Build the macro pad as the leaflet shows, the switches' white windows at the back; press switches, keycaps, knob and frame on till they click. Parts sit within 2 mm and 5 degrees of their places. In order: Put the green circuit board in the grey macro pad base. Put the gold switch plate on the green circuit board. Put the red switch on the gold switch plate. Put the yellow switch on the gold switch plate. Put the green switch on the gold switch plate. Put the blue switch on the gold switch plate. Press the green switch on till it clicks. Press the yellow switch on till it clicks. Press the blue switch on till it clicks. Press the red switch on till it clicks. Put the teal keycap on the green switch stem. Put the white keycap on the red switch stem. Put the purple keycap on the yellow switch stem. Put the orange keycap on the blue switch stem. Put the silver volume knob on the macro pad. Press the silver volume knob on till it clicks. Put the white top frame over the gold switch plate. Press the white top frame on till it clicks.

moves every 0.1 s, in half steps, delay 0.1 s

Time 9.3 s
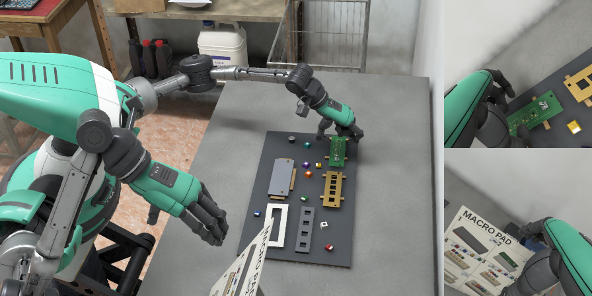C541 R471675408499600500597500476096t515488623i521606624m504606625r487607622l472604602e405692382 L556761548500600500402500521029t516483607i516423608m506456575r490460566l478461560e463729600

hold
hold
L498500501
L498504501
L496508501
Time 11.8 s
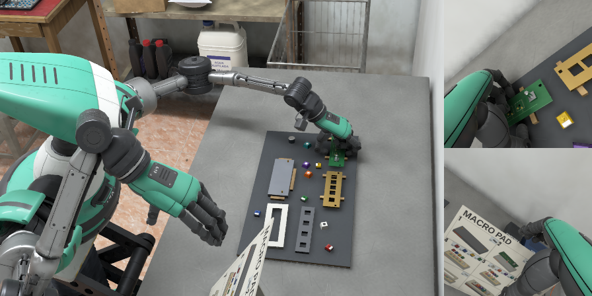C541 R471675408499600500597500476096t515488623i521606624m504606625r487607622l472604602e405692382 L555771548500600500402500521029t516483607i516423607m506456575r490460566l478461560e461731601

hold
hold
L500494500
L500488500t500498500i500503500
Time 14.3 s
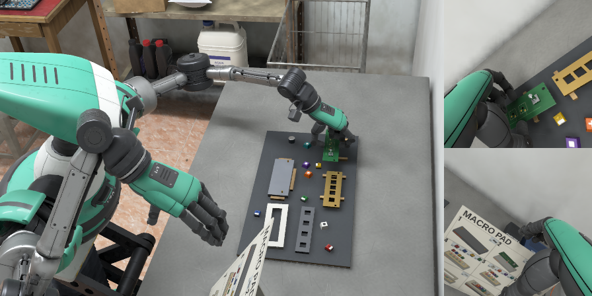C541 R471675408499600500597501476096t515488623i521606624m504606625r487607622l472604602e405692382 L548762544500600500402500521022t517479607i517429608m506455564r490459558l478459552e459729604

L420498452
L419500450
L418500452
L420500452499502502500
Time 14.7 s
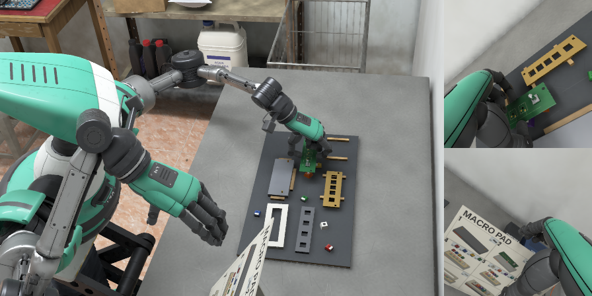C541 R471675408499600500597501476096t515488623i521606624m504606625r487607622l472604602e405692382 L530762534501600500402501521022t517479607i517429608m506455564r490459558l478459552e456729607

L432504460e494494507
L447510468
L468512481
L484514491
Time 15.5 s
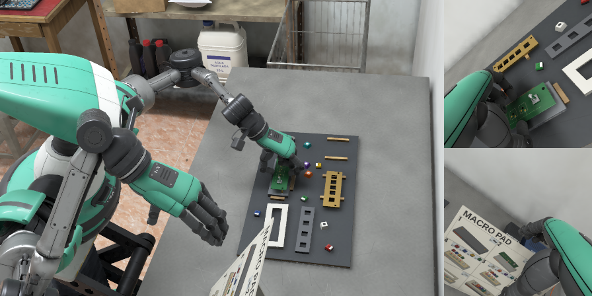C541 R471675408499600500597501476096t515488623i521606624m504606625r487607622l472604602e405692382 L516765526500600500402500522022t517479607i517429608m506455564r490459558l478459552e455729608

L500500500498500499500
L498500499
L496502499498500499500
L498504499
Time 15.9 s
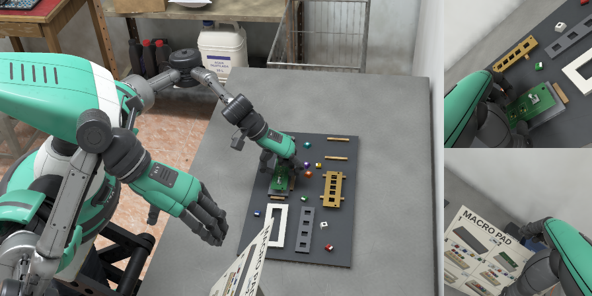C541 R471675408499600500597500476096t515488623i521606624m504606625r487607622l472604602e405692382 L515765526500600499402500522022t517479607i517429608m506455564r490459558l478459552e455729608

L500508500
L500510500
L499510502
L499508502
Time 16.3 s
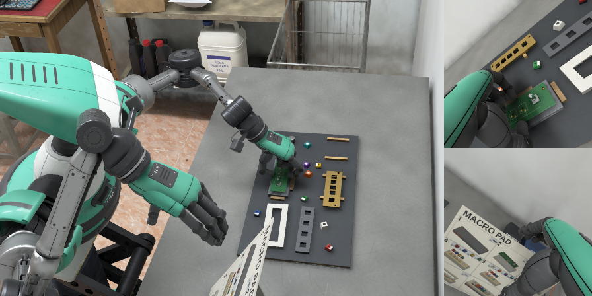C541 R471675408499600500597500476096t515488623i521606624m504606625r487607622l472604602e405692382 L515767526500600499402500522022t517479607i517429608m506455564r490459558l478459552e454729608

L500506500t500498499i500504498r500499499
Lt500499500i500501500r500499500
Lt500501500i500499500r500501500
Lt500502500r500501500
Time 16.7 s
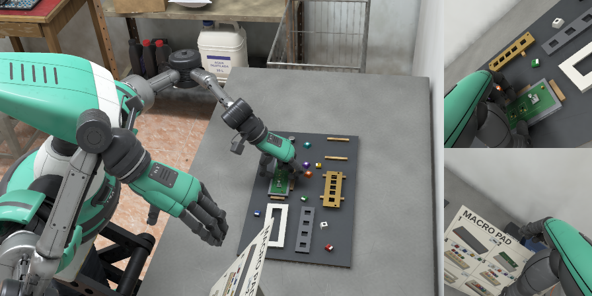C541 R471675408499600500597500476096t515488623i521606624m504606625r487607622l472604602e405692382 L515768526500600499402500522022t517479607i517429608m506455564r490458558l478459552e454729608

Lt500503500i500497500
Lt500503500i500497500
Lt499504500i499494500m500500502r500500501l500500501
Lt499502500i499496500m500501505r500501504
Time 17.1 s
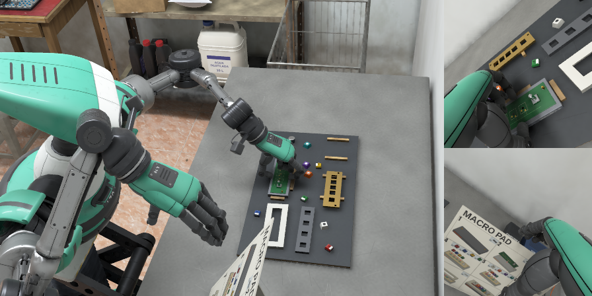C541 R471675408499600500597500476096t515488623i521606624m504606625r487607622l472604602e405692382 L515768526500600499402500522027t517482607i517426608m506455564r490459558l478459552e454729608

Lt499501500m500500506l501503503
Lm500500506l501503504
L498498499m500501505r500500502
L498482501r500500502
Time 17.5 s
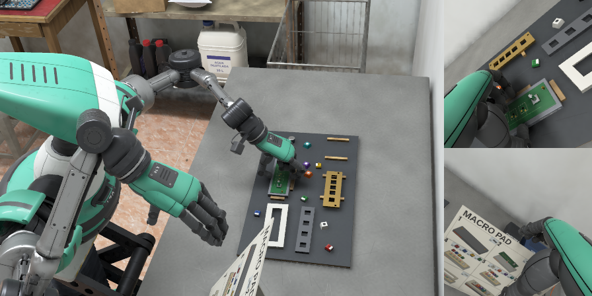C541 R471675408499600500597500476096t515488623i521606624m504606625r487607622l472604602e405692382 L515768526500600499402500522029t516484607i516423608m506456571r490460562l479462556e454729608

L499462502m500500502r500500502l500500501
L500442500r500500502l500500501
L498434499r500500502
L498454499r500500502l501499501
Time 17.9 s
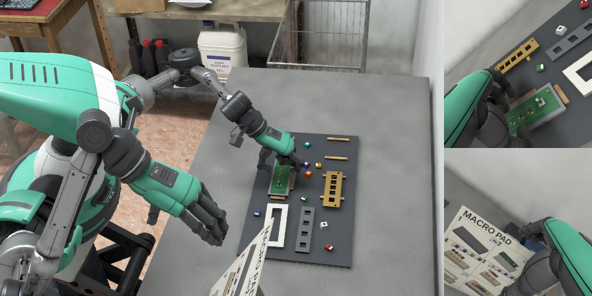C541 R471675408499600500597500476096t515488623i521606624m504606625r487607622l472604602e405692382 L515759526500600498402501522029t516484607i516423608m506456574r490460564l478462558e455727608

hold
Ll500499501
hold
Ll500500501
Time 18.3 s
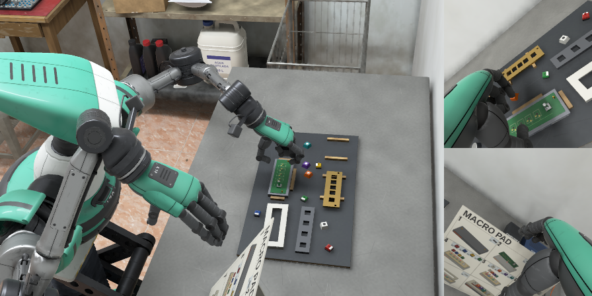C541 R471675408499600500597501476096t515488623i521606624m504606625r487607622l472604602e405692382 L515755526500600499402500522029t516484607i516423608m506456574r490460566l479461559e456727607

Lt501502504i500497505m500500504
Lt503509512i501488514m499497522
Lt500518516i502478515m498475542
Lt497523511i504478509m499451543
L500498500t499517504i506489503m501444526
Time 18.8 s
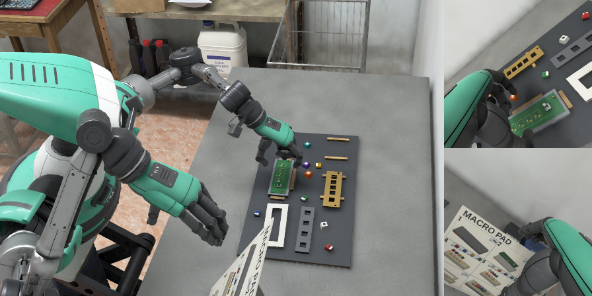C541 R471675408499600500597500476096t515488623i521606624m504606625r487607622l472604602e405692382 L515755526500600499402500522060t517498622i517403624m504443610r490460566l479461559e456727607

Lt499510500i506495500m502465507
Lm501483500
hold
hold
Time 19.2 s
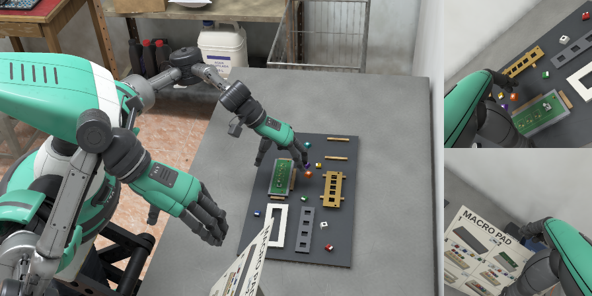C541 R471675408499600500597500476096t515488623i521606624m504606625r487607622l472604602e405692382 L515755526500600499402500522096t515512623i524395625m506396625r490460566l479461559e456727607

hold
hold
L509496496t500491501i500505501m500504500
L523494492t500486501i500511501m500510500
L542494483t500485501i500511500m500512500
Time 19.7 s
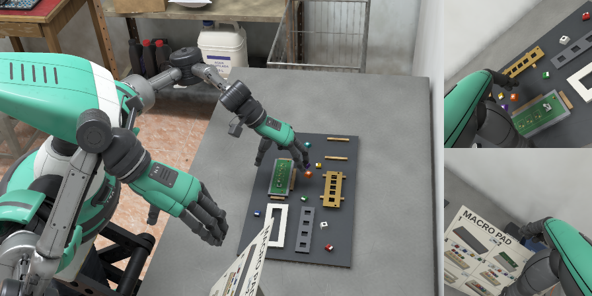C541 R471675408499600500597500476096t515488623i521606624m504606625r487607622l472604602e405692382 L516755525500600499402500522096t515510624i524397625m506395625r490460566l479461559e457727607

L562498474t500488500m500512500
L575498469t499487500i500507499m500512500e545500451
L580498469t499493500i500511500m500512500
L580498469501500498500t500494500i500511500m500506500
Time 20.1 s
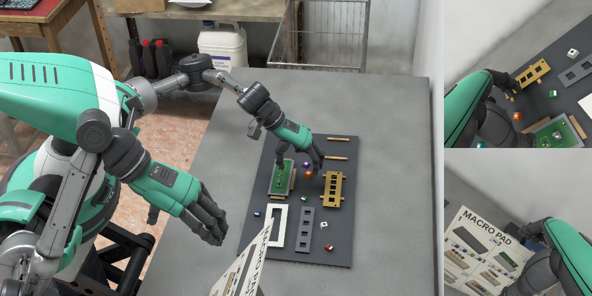C541 R471675408499600500597500476096t515488623i521606624m504606625r487607622l472604602e405692382 L528754520499600499402500522066t515491624i524410625m506411625r490460566l479461560e464728598

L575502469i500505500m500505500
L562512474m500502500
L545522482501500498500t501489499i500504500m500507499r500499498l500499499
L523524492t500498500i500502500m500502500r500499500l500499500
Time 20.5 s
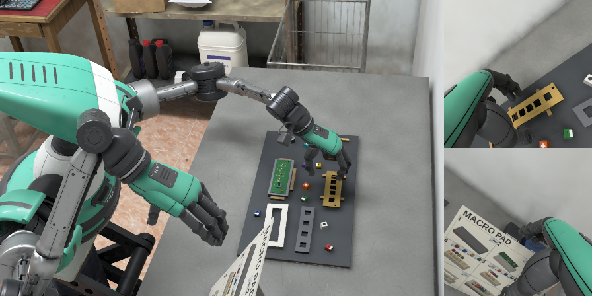C541 R471675408499600500597500476096t515488623i521606624m504606625r487607622l472604602e405692382 L545756513499600499403499522051t515485624i524419625m506419625r490460566l479461559e473729585

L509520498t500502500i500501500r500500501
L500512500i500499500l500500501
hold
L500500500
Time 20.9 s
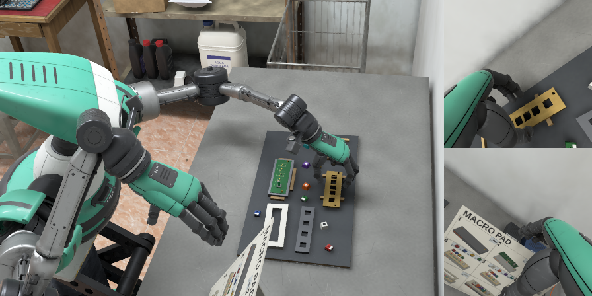C541 R471675408499600500597500476096t515488623i521606624m504606625r487607622l472604602e405692382 L547760512500600500403500522048t515484624i524421625m506421625r490460566l478460560e473730584

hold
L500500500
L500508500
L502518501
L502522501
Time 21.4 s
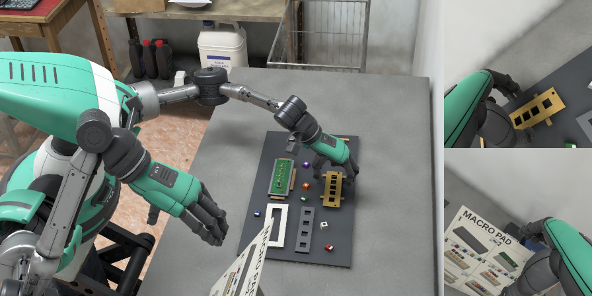C541 R471675408499600500597500476096t515488623i521606624m504606625r487607622l472604602e405692382 L547761512500600499403500522049t515485624i524421625m506421625r490460567l478461560e473731585

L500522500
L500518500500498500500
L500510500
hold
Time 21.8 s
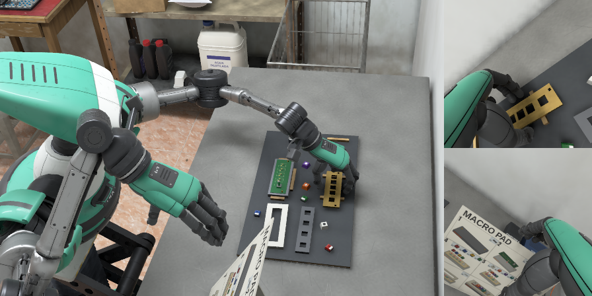C541 R471675408499600500597500476096t515488623i521606624m504606625r487607622l472604602e405692382 L547765512500600500402500522049t515485624i524421625m506421625r490460567l478461560e472733585

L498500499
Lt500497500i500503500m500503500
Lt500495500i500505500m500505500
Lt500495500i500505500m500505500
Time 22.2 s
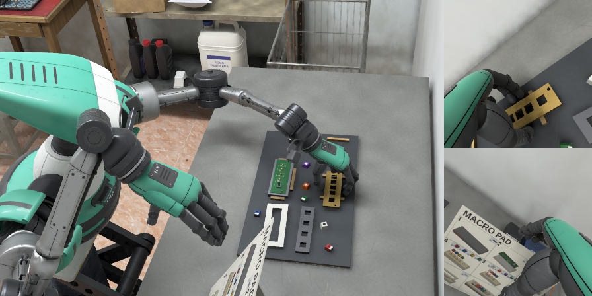C541 R471675408499600500597500476096t515488623i521606624m504606625r487607622l472604602e405692382 L547766512500600499402500521046t515484624i524423625m506423625r490460567l478461560e472733585

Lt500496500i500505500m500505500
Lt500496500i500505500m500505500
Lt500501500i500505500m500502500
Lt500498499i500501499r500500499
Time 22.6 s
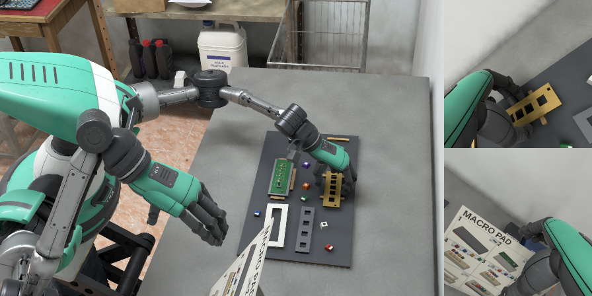C541 R471675408499600500597500476096t515488623i521606624m504606625r487607622l472604602e405692382 L547766512500600499402500521038t515481625i524429626m506428626r490460567l478461560e472733585

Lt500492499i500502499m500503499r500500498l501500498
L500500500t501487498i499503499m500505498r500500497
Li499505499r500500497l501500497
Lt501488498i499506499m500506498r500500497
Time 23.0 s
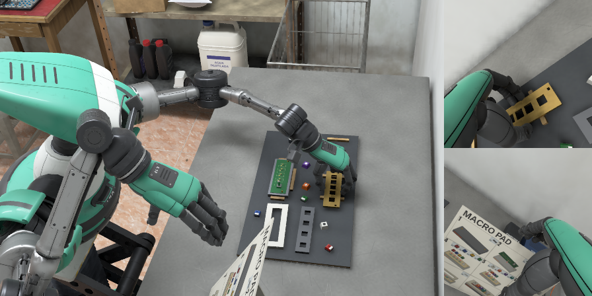C541 R471675408499600500597500476096t515488623i521606624m504606625r487607622l472604602e405692382 L547766512500600499402500521036t515479624i524428625m506429625r490460564l479460558e472733585

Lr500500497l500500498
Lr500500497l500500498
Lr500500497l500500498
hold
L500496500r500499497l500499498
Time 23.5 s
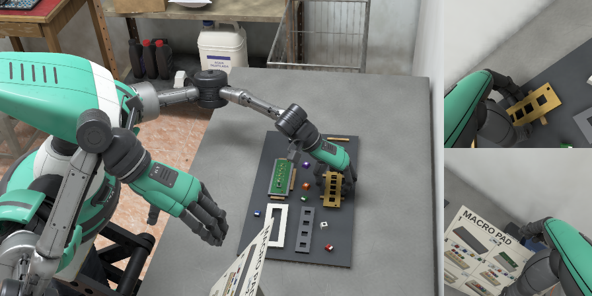C541 R471675408499600500597500476096t515488623i521606624m504606625r487607622l472604602e405692382 L547766512500600499402500521036t515479624i523429625m506429625r490460560l479460555e472733585

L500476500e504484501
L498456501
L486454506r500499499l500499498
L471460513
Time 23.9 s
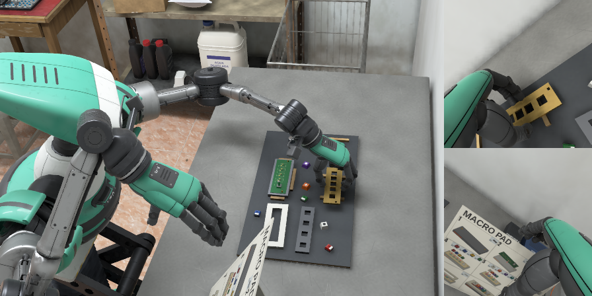C541 R471675408499600500597501476096t515488623i521606624m504606625r487607622l472604602e405692382 L547761512500600499402500521036t515479624i523429625m506429625r490459557l478459553e473730585

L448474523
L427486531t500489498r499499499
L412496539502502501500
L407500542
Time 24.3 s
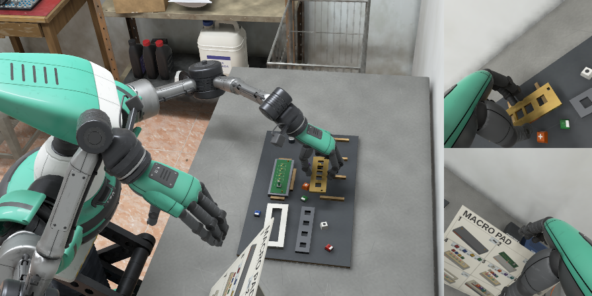C541 R471675408499600500597501476096t515488623i521606624m504606625r487607622l472604602e405692382 L534755518501600499402501522036t515479624i523429625m506429625r490458556l478459551e466729596

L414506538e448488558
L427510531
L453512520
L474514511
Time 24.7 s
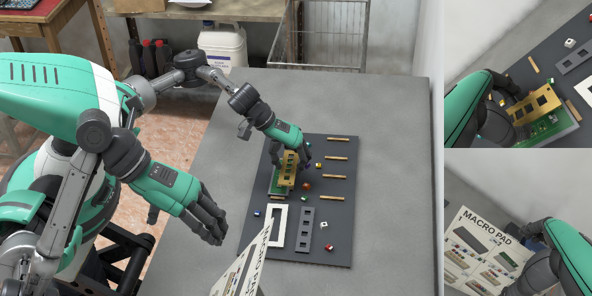C541 R471674408499600500597500476096t515488623i521606624m504606625r487607622l472604602e405692382 L519756525501600500403501522036t515479624i523429625m506429625r490458556l478458551e458727606

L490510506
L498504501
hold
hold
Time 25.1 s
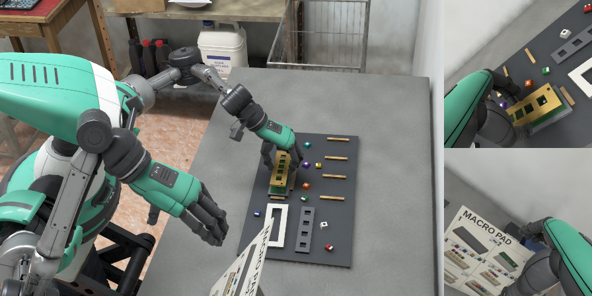C541 R471675408499600500597501476096t515488623i521606624m504606625r487607622l472604602e405692382 L516758527500600500403500522036t515479624i523429625m506429625r490458556l478458551e455727608

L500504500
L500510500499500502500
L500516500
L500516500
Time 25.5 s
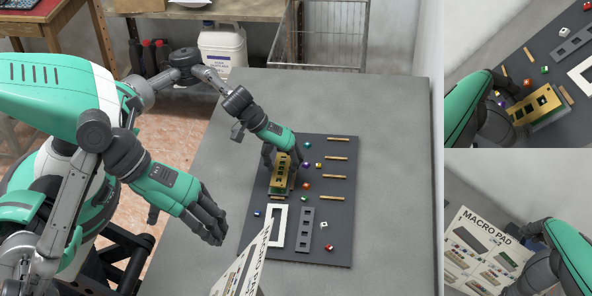C541 R471675408499600500597500476096t515488623i521606624m504606625r487607622l472604602e405692382 L516760527499600500403499522036t515479624i523429625m506429625r490458556l478458551e455727608

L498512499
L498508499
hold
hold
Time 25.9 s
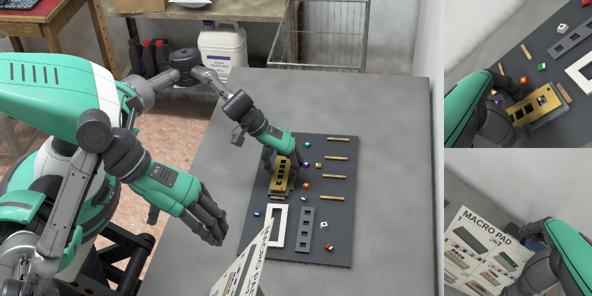C541 R471675408499600500597500476096t515488623i521606624m504606625r487607622l472604602e405692382 L515762527499600500403499522036t515479624i523429625m506429625r490458556l478458551e455728608

hold
L500502500
L500506500498498499500t501491499i500504500m500505499r500499500
Lt500497500i500501500m500502500
L499502502501500498500t500501500i500499500m500499500r500501500
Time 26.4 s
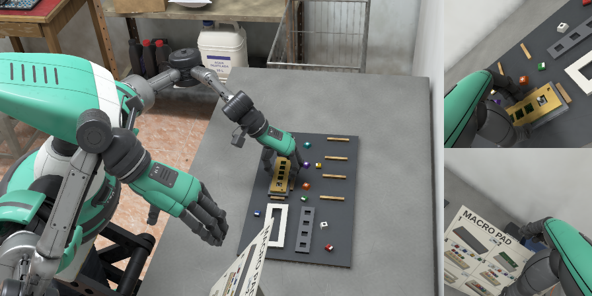C541 R471675408499600500597500476096t515488623i521606624m504606625r487607622l472604602e405692382 L516763527499600499402500521036t515480625i524428626m506429625r490457556l478458551e455728608

Lt500501500m500498500r500501500
L500500500t500501500i500498500m500497500
L500500500t500502500i500497500m500497500
Lt500503500i500497500m500496500
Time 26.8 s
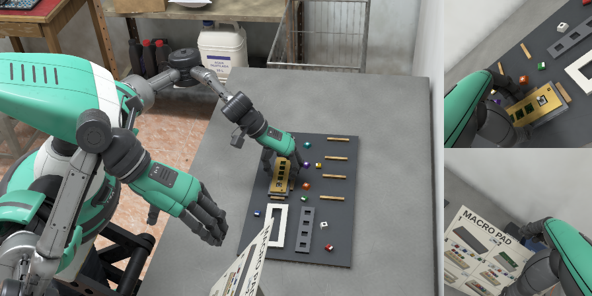C541 R471675408499600500597500476096t515488623i521606624m504606625r487607622l472604602e405692382 L515763527500600500402500522040t515482625i524427625m506427625r490458556l478458551e454728608

Lt500502500m500496500
hold
Li500499500r500500503l500500503
L500496500r500501504l500501503
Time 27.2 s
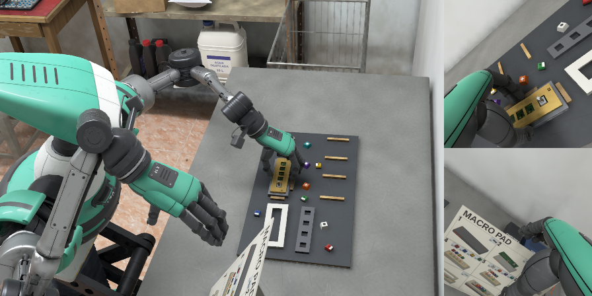C541 R471675408499600500597500476096t515488623i521606624m504606625r487607622l472604602e405692382 L516764527500600500402500522045t515484625i524424625m506423625r490458556l478459551e454728608

L498482499i500499500r500501507l501502506
L498466499l501501503
L498460499r500500504l500500503
L500464500r500500502l500500502
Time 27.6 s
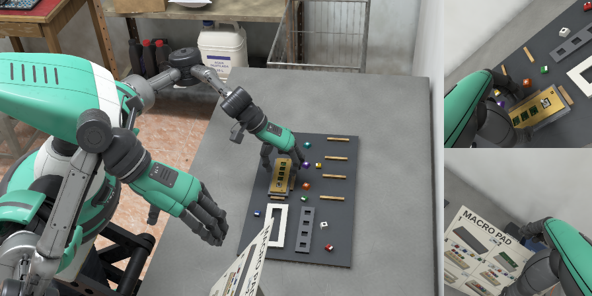C541 R471675408499600500597500476096t515488623i521606624m504606625r487607622l472604602e405692382 L515758527500600500402500522046t515484625i524423625m506423625r490459564l478460557e455727608

L500476500r500500502
hold
Ll501500501
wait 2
Lt500503500i499495501m500504498
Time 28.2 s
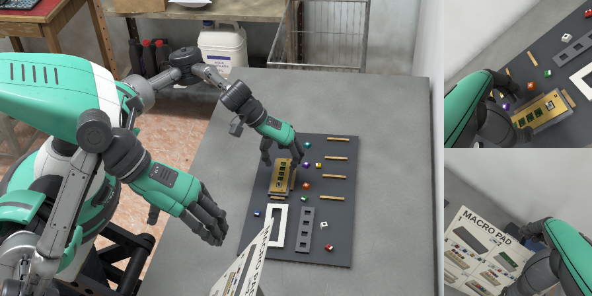C541 R471675408499600500597500476096t515488623i521606624m504606625r487607622l472604602e405692382 L515755527500600500402500522046t515484625i524423625m506423625r490459566l479460559e456727607

Lt500511501i497486501m499520488
Lt500521500i495478500m499528472
Lt500524498i494478497m500526459l500501500
Li494486497m501513465
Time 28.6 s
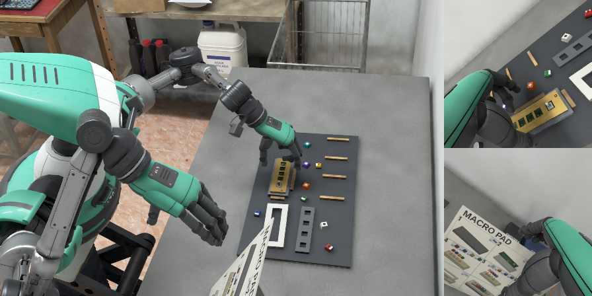C541 R471675408499600500597500476096t515488623i521606624m504606625r487607622l472604602e405692382 L515755527500600500402500522059t515500625i520403626m505449603r490459566l479460559e456727607

Lm501504484
Lm501501494
Lt500501500m500500496
Lt500501500
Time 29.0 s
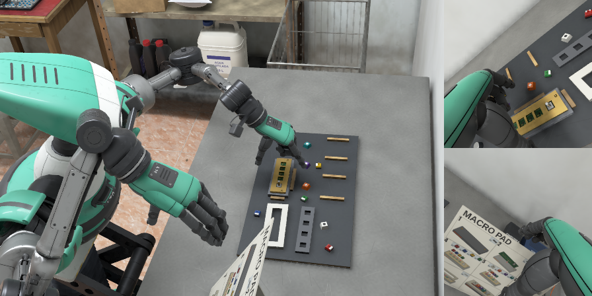C541 R471675408499600500597500476096t515488623i521606624m504606625r487607622l472604602e405692382 L515755527500600500402500522072t515512623i515394623m506457576r490459566l479461559e456727607

hold
hold
L502496492500502500500t500495501i500510502
L507492483500504500500t500490502i500516502
L513492468500510500500t500487501i500516501
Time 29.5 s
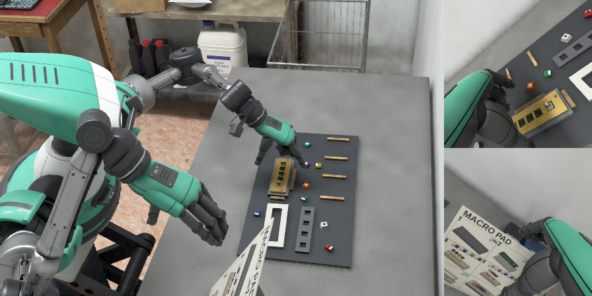C541 R471675408499600500597500476096t515488623i521606624m504606625r487607622l472604602e405692382 L516755526500600500403500523067t515510623i515401625m506456574r490459566l479461559e457727606

L518494453500514500500t500488501i500512500
L523498442500516500500t500494499i500511500
L524498436500516500500t500494499i500512500e540502453
L525500434500518500500t500491499i500512500e538500453
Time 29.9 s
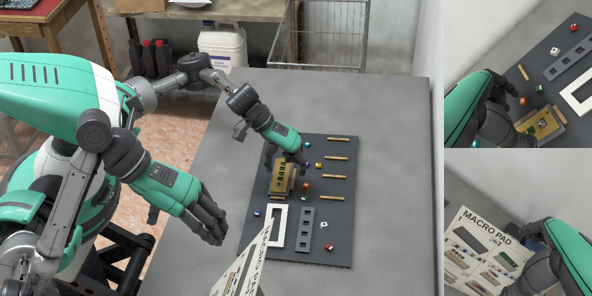C541 R471675408499600500597500476096t515488623i521606624m504606625r487607622l472604602e405692382 L519754517500600500405500531045t515497625i515416625m506456574r490459566l479461559e463728600

L525498434499518498500t500490500i500512500
L525500434501518498500t500490500i500511500
L525498434500518500500t500490500i500506500
L525498434498518499500t500490500i500504500
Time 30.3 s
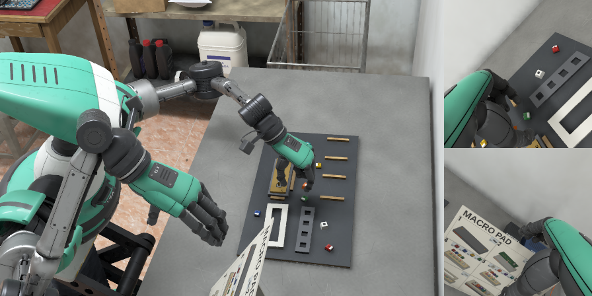C541 R471675408499600500597500476096t515488623i521606624m504606625r487607622l472604602e405692382 L525754502500600500410499544027t515486625i515431626m506457574r490459566l479461559e471729589

L525498434499518498500t500489500
L524498436501518498500t500498499i500505499
L525500434500518500500t501490497i502513496m500500498r500500498l500499499
L527500435498518499500t500496500i500499500m500500501r500501500l500500501
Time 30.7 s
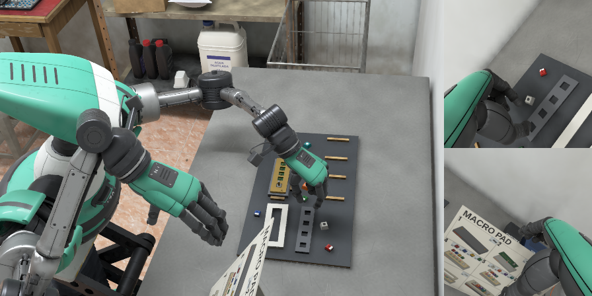C541 R471675408499600500597500476096t515488623i521606624m504606625r487607622l472604602e405692382 L531754486499600501418499557013t515475624i515437625m506456574r490459566l479461559e478729572

L525498434499518498500t501492499i501505499m500500499r500500499l501500500e516490444
L524498438499518498500t501485496i502512496m500500497r500500497l500500498
L523502442499516498500t499501500i499497500m500500501r500500501l501500500
L517512455498512499500t499507502i498490502m500500502l500500501
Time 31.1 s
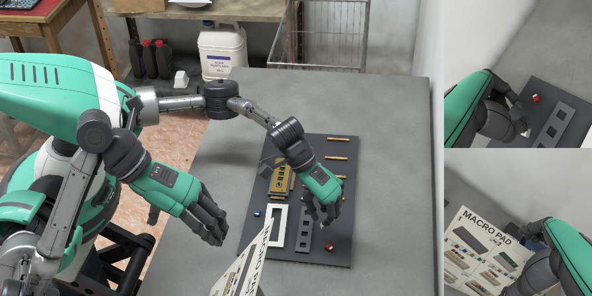C541 R471675408499600500597500476096t515488623i521606624m504606625r487607622l472604602e405692382 L536754472499600500426499568000t516462621i517448622m506456571r490460564l479461558e481727559

L511522470500508500500t499509503i498488503r500500502
L507526483
L504520495499502498500
L500510500
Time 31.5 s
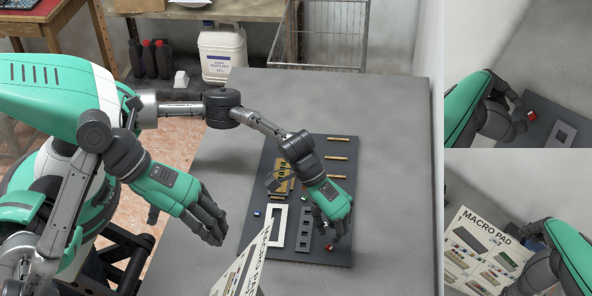C541 R471675408499600500597500476096t515488623i521606624m504606625r487607622l472604602e405692382 L538758466499600500430499571010t515471624i515436625m506456574r490460566l479461559e481728555

hold
hold
L500512500
L502524501
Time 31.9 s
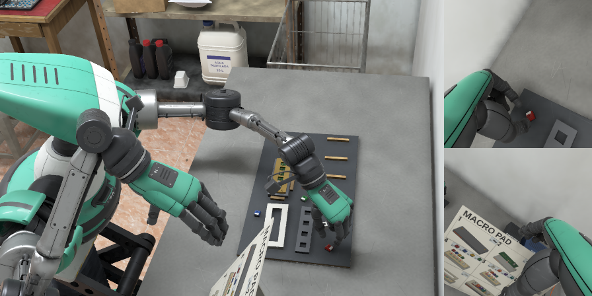C541 R471675408499600500597500476096t515488623i521606624m504606625r487607622l472604602e405692382 L538759466500600500430500572010t515471624i515436625m506456574r490460566l479461559e481730555

L501528502
L500526500
L498520499
L500514500
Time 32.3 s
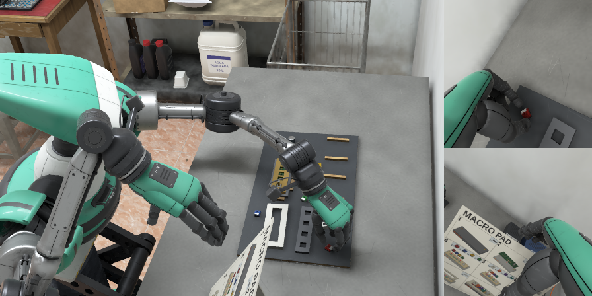C541 R471675408499600500597501476096t515488623i521606624m504606625r487607622l472604602e405692382 L538765466500600500430500572010t515471624i515436625m506456574r490460566l479461559e480733556

hold
hold
hold
Lt500494500i500504500
hold
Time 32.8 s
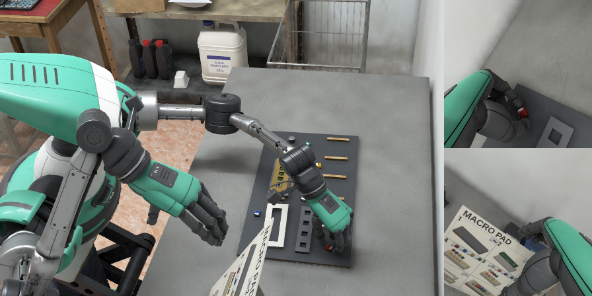C541 R471675408499600500597500476096t515488623i521606624m504606625r487607622l472604602e405692382 L539766466500600500430500572010t515471625i515436625m506456574r490460566l479461559e480733556

Lt500494500i500504500
Lt500495500i500504500
Lt500499500i500501500
Lt501495498i501504498m500500499r500500499l500500499
Lt501493497i501506498m500500497r500500497l501500497
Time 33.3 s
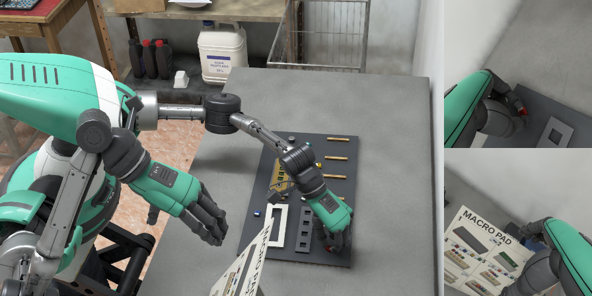C541 R471675408499600500597500476096t515488623i521606624m504606625r487607622l472604602e405692382 L539766466500600500430500572003t515466625i515440626m506456574r490460566l479461559e480733556

Lt501492497i501506498
Lt500493498m500500497r500500497l501500497
Lm500500497r500500497
Lm500500497l500500498
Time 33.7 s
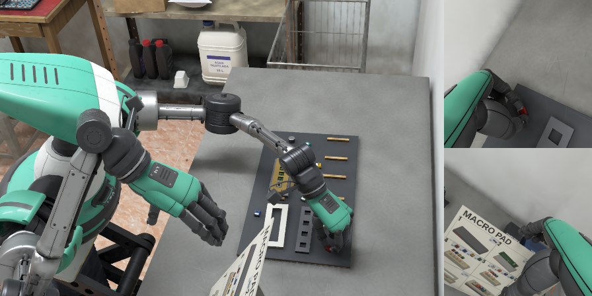C541 R471675408499600500597500476096t515488623i521606624m504606625r487607622l472604602e405692382 L539766466500600500430500572002t515465624i516441625m506456571r490460562l479461556e480733556

hold
Lm500500497r500499498l500499498
L498488499
L498464499
L496448507500498500500m500500499r500499499l500499499
